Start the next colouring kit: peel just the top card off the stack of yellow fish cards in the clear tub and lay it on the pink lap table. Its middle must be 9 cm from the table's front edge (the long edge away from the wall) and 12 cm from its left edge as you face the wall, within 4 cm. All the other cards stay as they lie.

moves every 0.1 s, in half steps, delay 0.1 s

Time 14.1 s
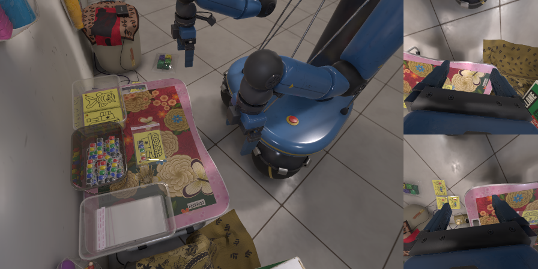C555 R496631430500600500531500405094e565592465 L537626337500600500531500405094e606593367

hold
R495496497 L504498493
R485492491499500502500 L510496483499500504500
R468486481498500507500 L519492468498500507500
R451478471497500511500 L531486451496500509500
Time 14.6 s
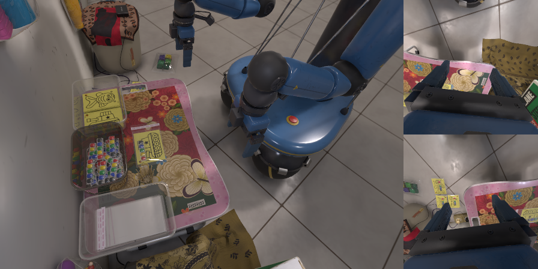C555 R493630428499600499531500405094e563592464 L538625334498600500531500405094e607593367

R435470463495500514500 L541484436495500514500
R423466458495500514500 L547482424494500516500
R420464454496502516500 L550480419494500516500
R418462453494502518500 L549478417494500516500
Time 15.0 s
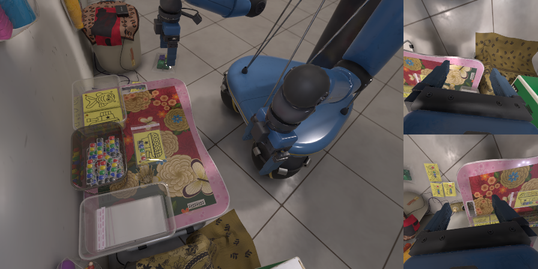C555 R478623420489599496531500405094e553589459 L547622319487599496531501405094e611593370

R418462453494500516500 L551478417494500516500
R420462452494500516500 L551478417492500517500
R420462452494500518500 L551478417492500517500
R420462452494500518500 L550478419493500514500
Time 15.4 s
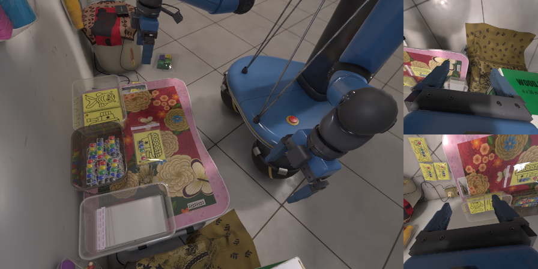C555 R460615410476597492530500405094e541584452 L558617301474596492531501405094e610593370

R418460455494500516500 L547480424493498514500
R418460455494500516500 L542482431495498514500
R418462455494502516500 L532486446496500509500
R420462452494502518500 L522490465495500505500
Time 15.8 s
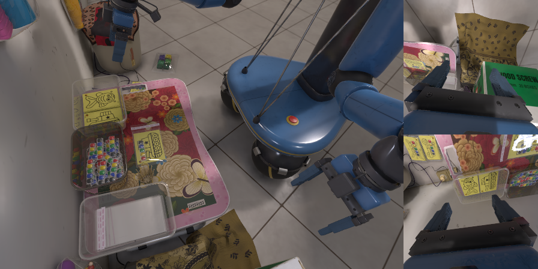C555 R441606399465593489530500405094e530576445 L568613284463592489531501405094e607593362

R425464457496500516500 L512496482
R435468463495500514500
R449476472497500511500 L500498498500500500500
R466484482498500507500
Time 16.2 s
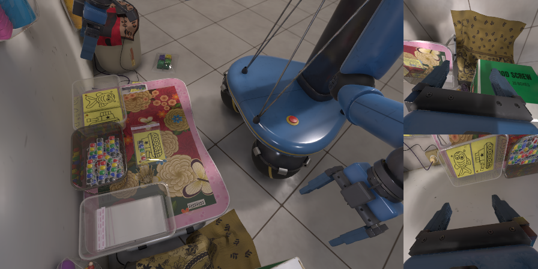C555 R425599391455588486530500404094e520567438 L570612281462591487531500405094e607592359

R483490490497500505500
hold
R500500500
hold
hold
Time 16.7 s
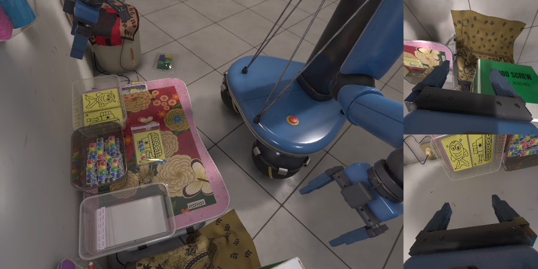C555 R422597389452587485530500404094e517564437 L570612281462591487531500405094e607592359

R500504500 L500504500
R500512500e500512500 L500512500e500514502
R500526502e500528500 L500524500e500528500
R500538500e500538500 L500536500e500538500
R500546500e500540500 L500546500e501540504
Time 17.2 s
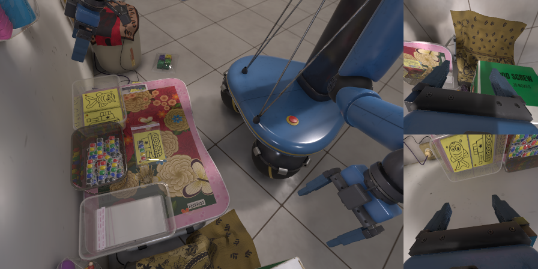C555 R422601389452587485530500404094e517567437 L570615281462591487531500405094e607595359

R500546500e502540500 L500548500e501540506
R500542500e500540500 L500542500e500540502
R500538500e500540500 L500538500e500540500
R500538500e500540500 L500538500e500540500
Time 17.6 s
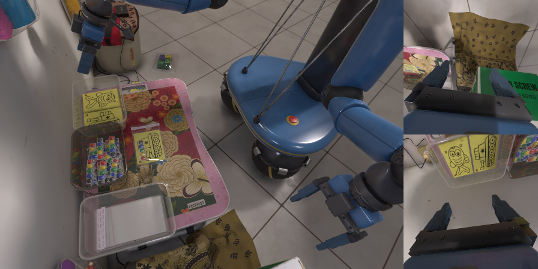C555 R422611389452587485530500404094e517576437 L570625281462591487531500405094e607604360

R500538500e500540500 L500538500e500540500
R502540500e500540500 L500540500e500540500
R502538500e500540500 L500540500e500540500
R500538500e500540500 L500538502e500540500
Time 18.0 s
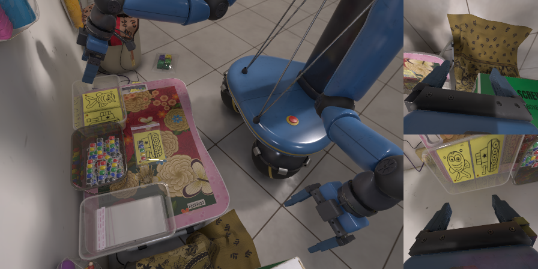C555 R422620389452587485530500404094e518585437 L570634281462591487531500405094e607613360

R500538500e500540500 L500538502e500540500
R500538500e500538500 L500538500e500540500
R500538500e500538500 L500538500e500540500
R500538502e500538500 L500538500e500540498
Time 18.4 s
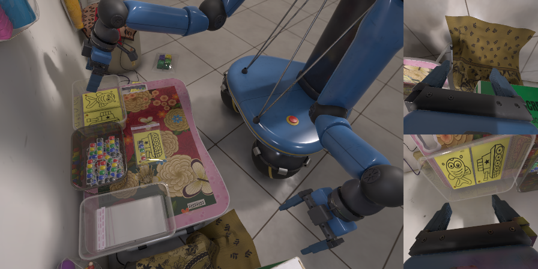C555 R422629389452587485530500404094e518594437 L570643281462591487531500405094e607622360

R500532502e498538499 L500534500e500540498
R500524500e498534499 L500524500e499538494
Re498518499 Le499522494
R500502500
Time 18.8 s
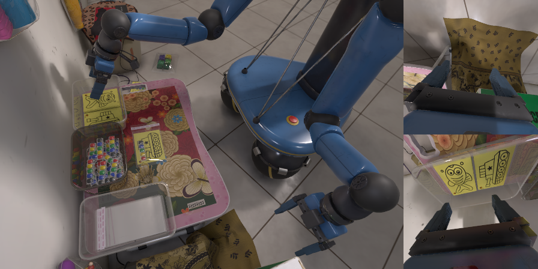C555 R422636389452587485530500404094e517602437 L570651281462591487531500405094e607631359

L502500500
hold
L500502500
hold
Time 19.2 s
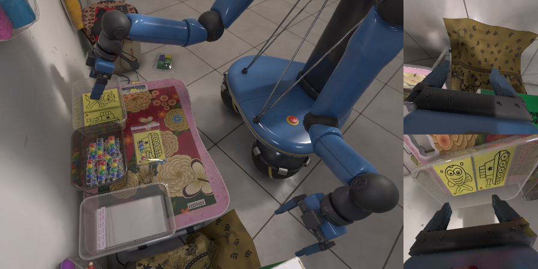C555 R422636389452587485530500404094e517603437 L570651281462591487531500405094e607631359

R500506498502500500500
R498516499
R493530496502496501500
R490546494505494503500
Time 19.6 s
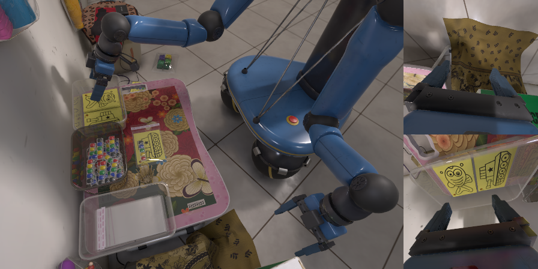C555 R421638388452587486530500404094e517602436 L570651281462591487531500405094e607631359

R490554494505496503500
R493558496
R495550497502498501500
R500536500
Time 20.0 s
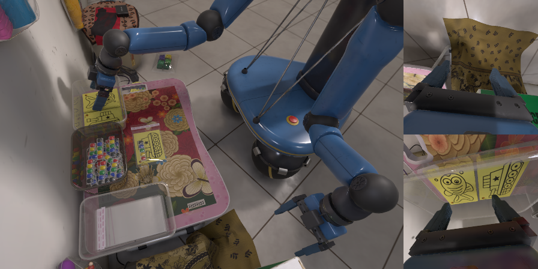C555 R419650387452587487532504405094e517601436 L570651281462591487531500405094e607631359

R500524500500500500500
R500520500
R500512500
hold
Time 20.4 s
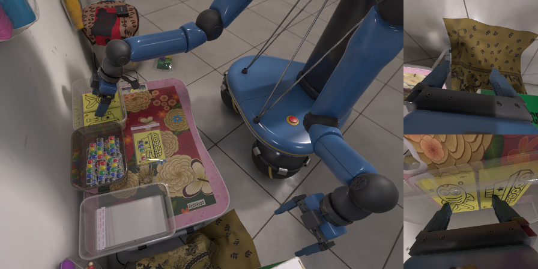C555 R419656387451586487533505406094e516601435 L570651281462591487531500405094e607631359

hold
R502506501502500500493
R502506501502500500486
R502506500
R503506497
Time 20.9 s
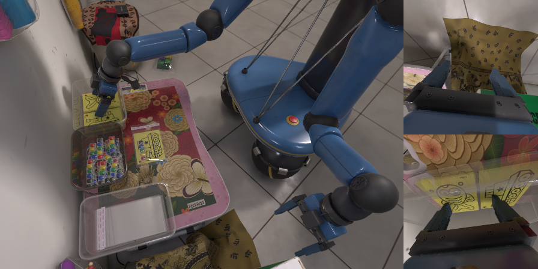C555 R419656387451586487533504406092e516601436 L570651281462591487531500405094e607631359

R503506495
R503506495
R503506497
hold
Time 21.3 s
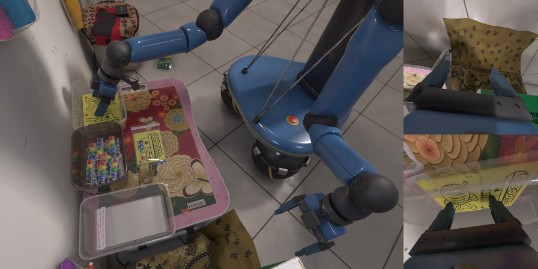C555 R419656386451586487533505406080e516601435 L570651281462591487531500405094e607631359

R502500501
R502492501
R501488504
R498488509500500500514
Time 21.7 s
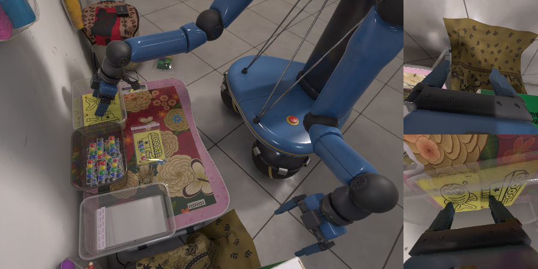C555 R420655386451587487533505406080e516601435 L570651281462591487531500405094e607631359

R494492518498500499500
R491496521496500499500
R492498518496500499500
R495500514493500498500
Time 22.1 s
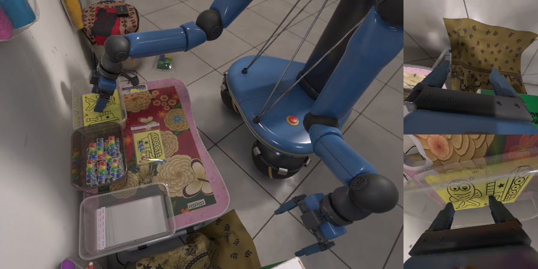C555 R418654389452587486533503406084e516602437 L570651281462591487531500405094e607631359

hold
hold
hold
hold
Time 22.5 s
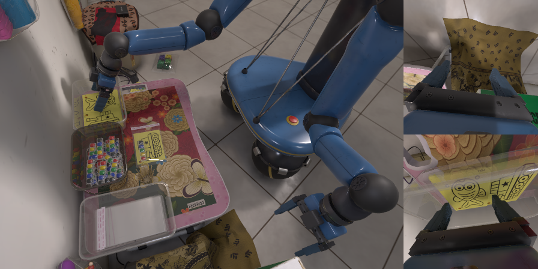C555 R418654391453587483533500406094e516603439 L570651281462591487531500405094e607631359

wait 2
R498504500500502500500
R499506502
R500508502500502500500
R500508500500502500493
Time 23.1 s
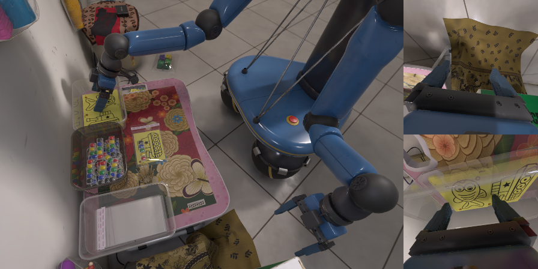C555 R418655391453587484532500405094e516602439 L570651281462591487531500405094e607631359

R500506500
R500504500
R499502502
R499500504
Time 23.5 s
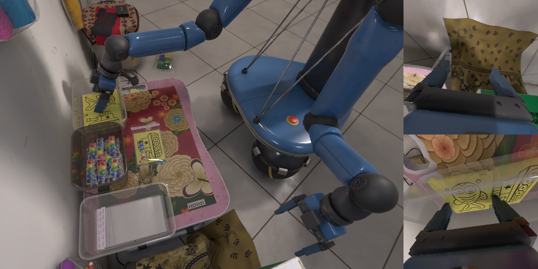C555 R418656391452587484531500405091e516602438 L570651281462591487531500405094e607631359

R499500504500500500497
hold
hold
R500498500
hold
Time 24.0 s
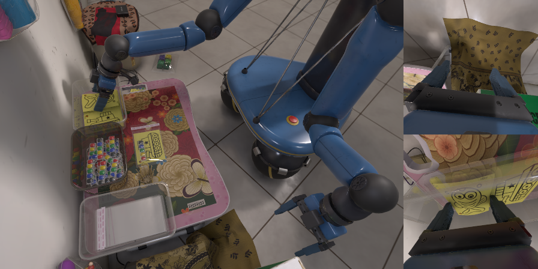C555 R417656392452587485531500405085e516602439 L570651281462591487531500405094e607631359

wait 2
R500498500
R500490500
R500478502
R502460501
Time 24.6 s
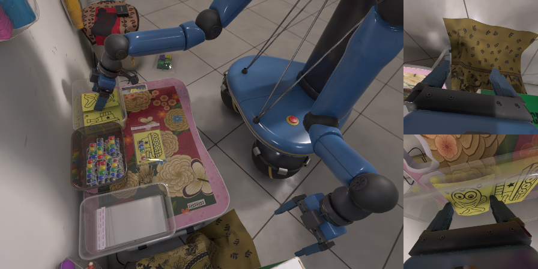C555 R417655392452587485531500405085e516602439 L570651281462591487531500405094e607631359

R502444501
R502438500
R502442501
R502456501
